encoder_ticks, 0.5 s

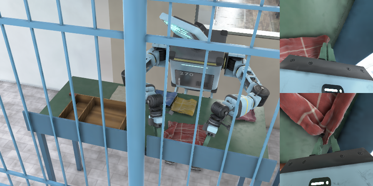R joints 113 26 -78 77 69 -70 -77, 696 -114 34, 43 21 -88, 68 56 47, 26. L joints 115 29 -78 77 72 -70 135, 699 139 49, 43 -22 -88, 90 0 44, 2. Torso joints 340. Base. Camera 1865 113 1170, -79 -22 -58, -27 96 0
3335,2343,1155,2920,2831,1256,1172,26,3351,2378,1159,2925,2864,1256,3586,2,340,0,0,2048

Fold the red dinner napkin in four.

3367,2354,1166,2943,2864,1196,1148,29,3351,2378,1159,2925,2864,1257,3587,0,340,0,0,2048
